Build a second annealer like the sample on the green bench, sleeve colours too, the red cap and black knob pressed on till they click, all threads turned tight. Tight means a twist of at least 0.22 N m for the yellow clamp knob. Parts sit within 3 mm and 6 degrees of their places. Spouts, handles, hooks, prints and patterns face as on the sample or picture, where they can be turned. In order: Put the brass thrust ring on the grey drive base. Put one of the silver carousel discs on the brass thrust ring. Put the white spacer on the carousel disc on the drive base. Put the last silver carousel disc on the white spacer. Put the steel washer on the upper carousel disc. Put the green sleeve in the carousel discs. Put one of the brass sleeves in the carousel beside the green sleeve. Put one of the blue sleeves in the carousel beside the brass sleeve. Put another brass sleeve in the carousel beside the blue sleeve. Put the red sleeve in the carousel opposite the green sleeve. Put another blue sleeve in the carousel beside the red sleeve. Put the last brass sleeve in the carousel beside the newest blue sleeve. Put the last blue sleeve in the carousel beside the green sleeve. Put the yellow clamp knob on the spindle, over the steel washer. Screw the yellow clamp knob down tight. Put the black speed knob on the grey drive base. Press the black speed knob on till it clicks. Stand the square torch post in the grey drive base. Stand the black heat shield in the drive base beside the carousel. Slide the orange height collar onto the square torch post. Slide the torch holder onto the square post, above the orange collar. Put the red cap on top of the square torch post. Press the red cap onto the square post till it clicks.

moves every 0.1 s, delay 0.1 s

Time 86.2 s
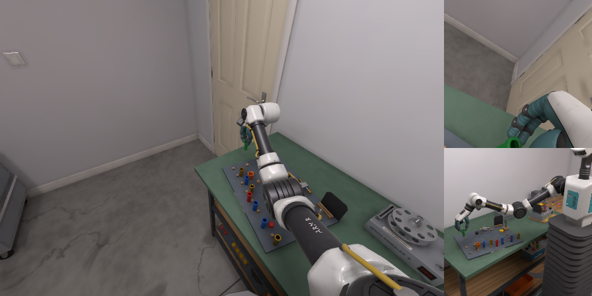C538 R530620418499600500465500594015t515531624i523561625m506560625r490542556l478541551e541596320 E478538

B497494470
R501498498 B495491459
B493489448
B492488439
B491487430
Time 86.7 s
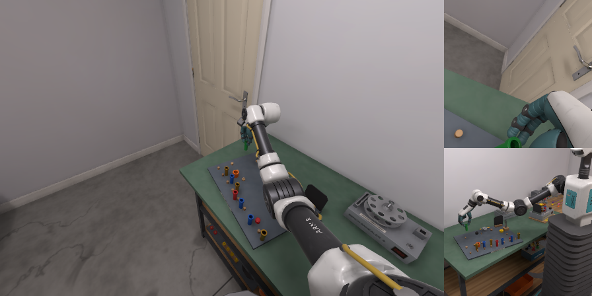C538 R530620418500600500465500594015t515531624i523561625m506560625r490542556l478541551e544596319 E478538

B490485424
B490484419
B490484418
B489484417
B489485420
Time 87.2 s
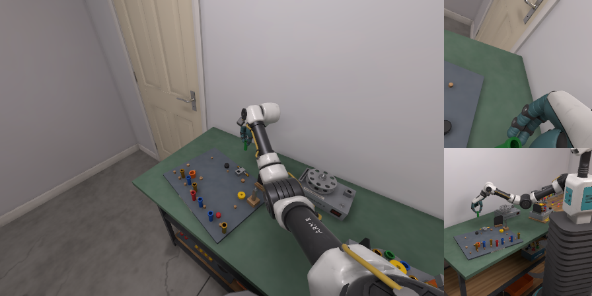C538 R530620418499600500465500594015t515531624i523561625m506560625r490542556l478541551e541596320 E478538

Rt499511497r500501500 B490485423
B491486429
B492487436
B493490446
Rt500510497i500496499 B495492456
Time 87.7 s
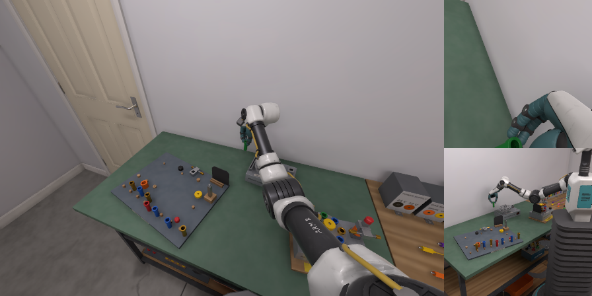C538 R529620418499600500465500594015t514531624i523561625m506561625r490543556l478541551e543596319 E478538

B496494467
B498496480
hold
hold
hold
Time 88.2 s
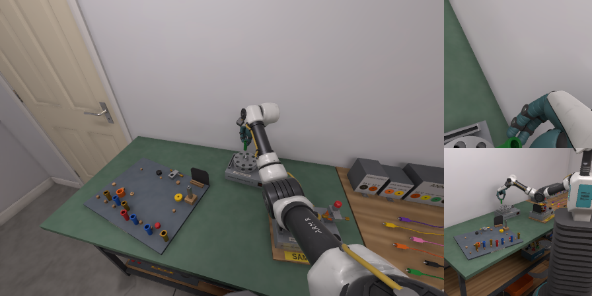C538 R529620418499600500465500594015t514531624i524561625m506561625r490543556l478541551e540596321 E478538

hold
hold
hold
hold
hold
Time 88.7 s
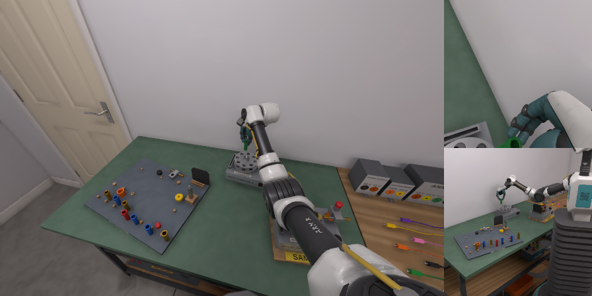C538 R530620418499600500465500594015t514531624i524561625m506561625r490543556l478541551e541596320 E478538

hold
hold
Rt501510498
R501499498
R504502496501501500500
R508506495
